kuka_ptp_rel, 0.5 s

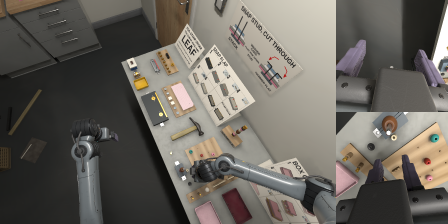R joints 5 41 -62 103 -41 -53 27, 209 -152 131, 2 10 -99, 98 -21 0, 37. L joints -2 0 3 102 -2 -100 -1, 420 260 264, 0 0 -100, 0 -100 0, 94. Torso joints 756. Base. Camera 215 -9 1044, 36 -6 -93, -17 -99 0

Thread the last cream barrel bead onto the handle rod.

R: PTP_REL {A1 4.98, A2 -0.64, A3 -5.09, A4 -9.01, A5 2.49, A6 12.83, A7 -19.27}
